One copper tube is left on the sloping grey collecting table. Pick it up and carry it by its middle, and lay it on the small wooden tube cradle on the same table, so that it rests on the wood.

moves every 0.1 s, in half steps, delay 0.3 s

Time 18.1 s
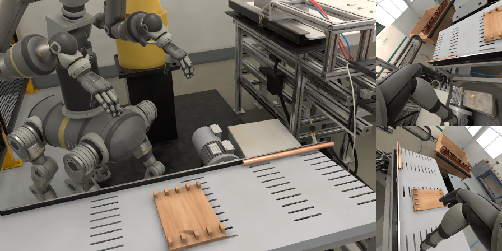C530 R434616474500600500587500450080t513490603i518589604m503590605r489590602l476588586e339590504 L482627558500600500413500550081t513510603i518411604m503411605r489410602l476412586e416600632

hold
L507500496500502500500t500497501i500503501m500504500r500504500l500503501e517502504
R499500498 L517500490500504498500t500493501i500507501m500507500r500507500l500505503e534506504
R499498498 L533502481500508498500t500490501i500510501m500510500r500510500l500507504e548512495
R497496495 L553504470499514498500t500489500i500511500m500511500r500511500l500506503
R498494493 L570504459499518496500t500489500i500510500m500511500r500511500l500507503
R496494493 L584506452499522494500t500489500i500511500m500511500r500511500l500507502
R494494490 L591506448499524494500t500489500i500511500m500511500r500511500l500509502
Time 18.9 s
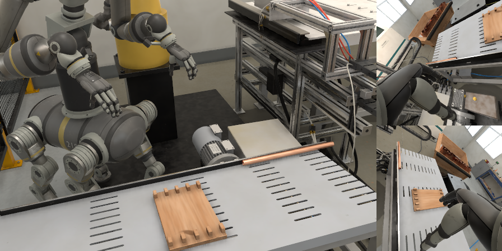C530 R434615473500600500587500450080t513490603i518589604m503590605r489590602l476588586e339590504 L487628555501600500416501554070t513502605i518420606m503419605r490418602l476418589e422601632

R493494488 L593506448499524494500t500488500i500511500m500512500r500511500l500510501
R493492488 L593506446499524494500t500489500i500511500m500511500r500511500l500511500
R493490488 L593506446499524494500t500495500i500503500m500501500r500506500l500509500
R493490486 L591506446498524493500t501481495i500510497m500505498r500504500l500507500
R493492486 L591504446498524493500t500501500i500502500m500502500l500501500
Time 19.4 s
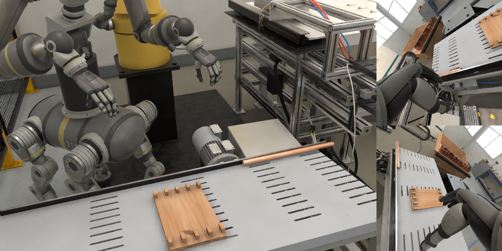C530 R432614470500600500587500450080t513490603i518589604m503590605r489590602l476588586e338588502 L511629542506600499430505571037t513486605i518436606m503436605r490435602l477431592e447604624

R491492486 L593504448499524494500t500500501m500504500l500502500
R491490487 L593506448499524494500t501493499i500505500m500502500r500501500
R493490488 L591506448498524493500t500502500i500499500m500501500
R493492488 L591506448498524493500t500502500
R493494488 L586506451499522494500
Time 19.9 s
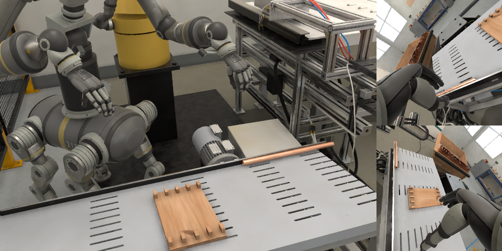C530 R430611467500600500587500450080t513490603i518589604m503590605r489590602l476588586e336586500 L537631527512599497448509585025t513479604i518442605m503441605r490441602l477438592e472598612

R494494490 L577504455499520494500
R496494491 L563504462499518496500
R496494493 L551504469499514496500
R497496495 L538504480501510496500
R499498498 L526502488500506498500
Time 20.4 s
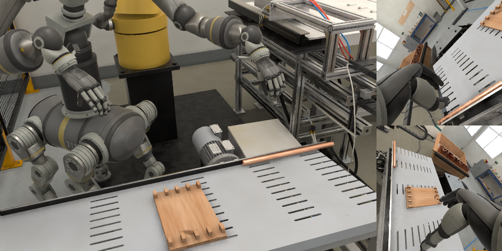C530 R428609464500600500587500450080t513490603i518589604m503590605r489590602l476588586e335584498 L561632514516598493468512594025t513479604i518442605m503442605r490441602l477439592e491585595

L514502493
hold
hold
hold
hold
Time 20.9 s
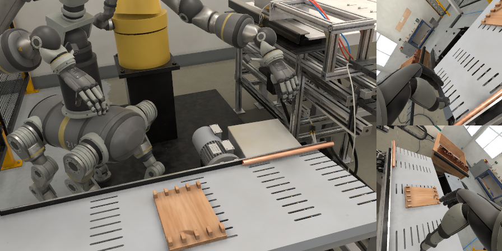C530 R428608463500600500587500450080t513490603i518589604m503590605r489590602l476588586e335584497 L569633510517598492475513596025t513479604i518442605m503442605r490441602l477439592e498576583

R500506500e500504500 L498510500e504510507
R498522500501500502500e500510502 L498532501502500500500e507534512
R498550501504500507500e500518502 L497554503501500502500e510564519
R495578505507500512500e502524500 L498562501501500502500e511576521
R488590507508500516500e504524501 L500558500501500502500e512574519
R486584507509500514500e504522499 L500544500e512570519
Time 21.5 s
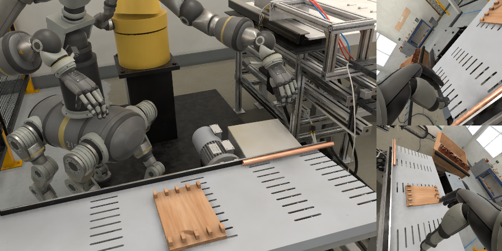C530 R427612463499600501587502450080t513490603i518589604m503590605r489590602l476588586e335585497 L568638510517598492474512596025t513479604i518442605m503442605r490441602l477439592e498579584

R486574507509500514500e505520497 L500538500e511568521
R486566509507500514500e503520497 L502532499e512566519
R485566511507500514500e503518497 L502530499499500498500e512564517
R486560509507500512500e503516497 L502522499e512560517
R488540505506500508500e501514496 L505506497499500498500e515552516
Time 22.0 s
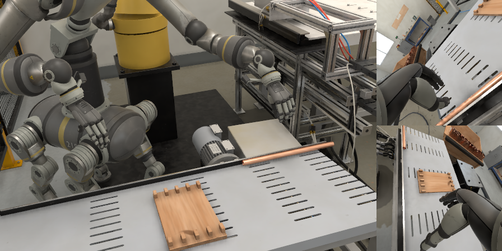C530 R423635465484598509585518451080t513490603i518589604m503590605r489590602l476588586e336591497 L567653510515599493474511596025t513479604i518442605m503442605r490441602l477439592e501599590

L507490496497500497500
hold
hold
hold
R502504500
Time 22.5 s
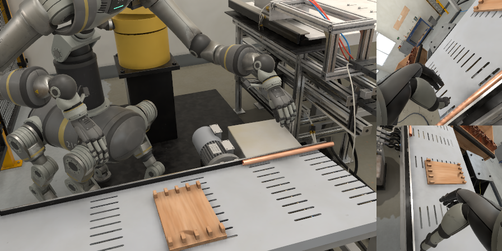C530 R421645467477596513584527452080t513490603i518589604m503590605r489590602l476588586e336595496 L569655509518598491474513596025t513479604i518442605m503442605r490441602l477439592e505613594

R500504502 L498506501
R498512501e500504500 L496516501502500500500e500514502
R496522499501500502500e502506499 L498526501e501526502
R498522500 Le503524503
L504494499499500498500
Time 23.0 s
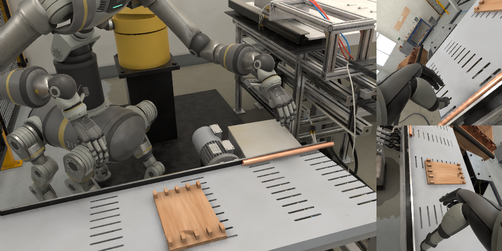C530 R420646467477596513584526452080t513490603i518589604m503590605r489590602l476588586e336595496 L568655510518598491474513596025t513479604i518442605m503442605r490441602l477439592e505612594

R498500501500500500500
hold
hold
hold
R500502500 L500502500
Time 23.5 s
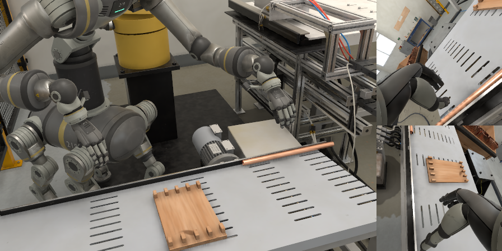C530 R420649467476596514583528452080t513490603i518589604m503590605r489590602l476588586e336596496 L569657510518598492474513596025t513479604i518442605m503442605r490441602l477439592e505616594

R500506500 L500508500
R500508500e500504498 L500510500e502508500
Re500502498 L498504500e503508503
R500500498 L500498500e502504500
hold
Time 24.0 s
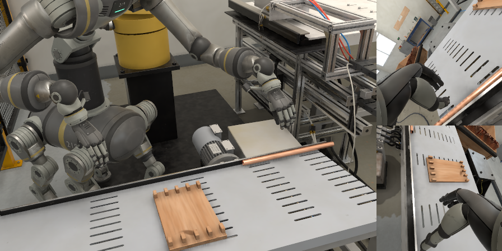C530 R420650467476596514583528452080t513490603i518589604m503590605r489590602l476588586e336596497 L568658510518598492474513596025t513479604i518442605m503442605r490441602l477439592e505616594

hold
L500504500
hold
L495506497
L489514493
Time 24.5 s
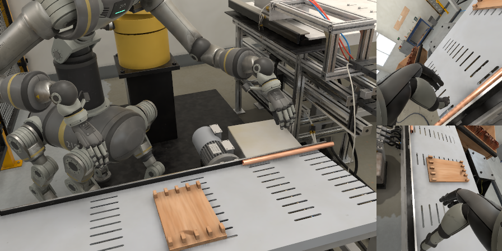C530 R420650467476596514583528452080t513490603i518589604m503590605r489590602l476588586e336596496 L568658510518598492474513596025t513479604i518442605m503442605r490441602l477439592e505617594

L482526489
L475536486
L464548479
L457556473
L451564472
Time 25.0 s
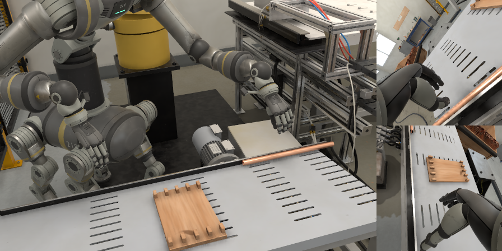C530 R420650467476596514583528452080t513490603i518589604m503590605r489590602l476588586e336596496 L565662508518598492474513596025t513479604i518442605m503442605r490441602l477439592e504619594

L455564475
L468554480
L484540488
L499528496
L506518499
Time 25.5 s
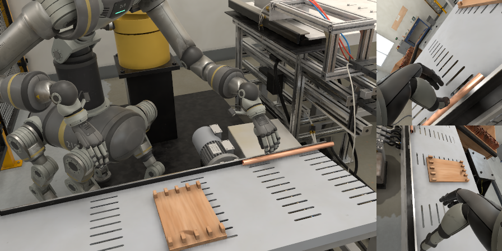C530 R420650467476596514583528452080t513490603i518589604m503590605r489590602l476588586e336596496 L554679501518598492474513596025t513479604i518442605m503442605r490441602l477439592e496623588

L512510501
L516508502
L518510502t499501500
L518510502
L520512501
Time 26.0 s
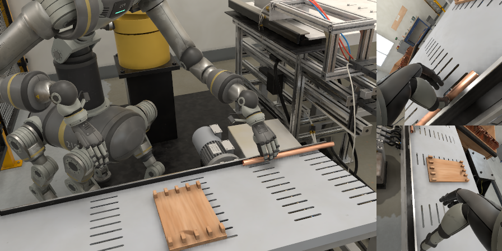C530 R420650467476596514583528452080t513490603i518589604m503590605r489590602l476588586e336596496 L555684500518598492474513596024t514479604i518442605m503442605r490441602l477439592e496623585

L521512499
L519510498t498502501
L515508497
L511506498
L506506499
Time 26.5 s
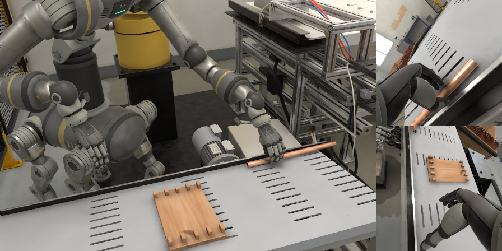C530 R420650467476596514583528452080t513490603i518589604m503590605r489590602l476588586e336596496 L560686500518598492474513596024t513479604i518442605m503442605r490441602l477439592e499621582

L504504501t500501500
L502504500
hold
Lt501500500i500499501
Lt501497500i500500501m500501501r500502500l500502500
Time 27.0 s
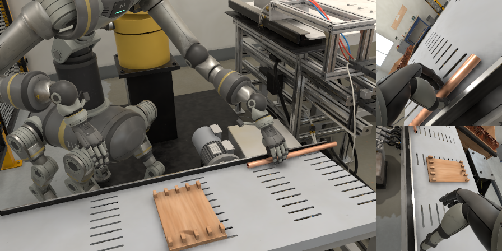C530 R420650467476596514583528452080t513490603i518589604m503590605r489590602l476588586e336596496 L562687499518598491474513596025t512480605i518443605m503442605r490441602l477439592e501619579

Lt501493499i500503500m500504500r500505500l500505500
Li500505500m500505500r500505500l500505500
Lt500499500i500505500m500506500r500505500l500505500
Lt500502500i500505500m500505500r500505500l500505500
Li500506500m500501500r500505500l500505500
Li500506500r500505500l500505500
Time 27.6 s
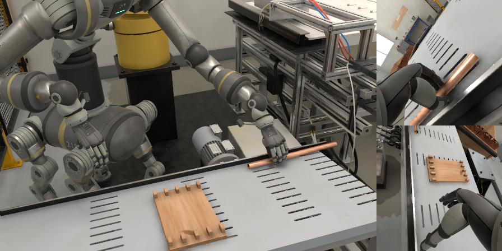C530 R420650467476596514583528452080t513490603i518589604m503590605r489590602l476588586e336596496 L562687499518598491474513596019t513476604i518444605m503445605r490445602l477443592e501619579

Li500507500m500498500r500505500l500505500
Li500508499r500506500l500505500
Lt500495499i500504498m500501499r500501500
Lt501486497i500506497m500504499r500502499
Lt502478494i499508496m500506498r500503499
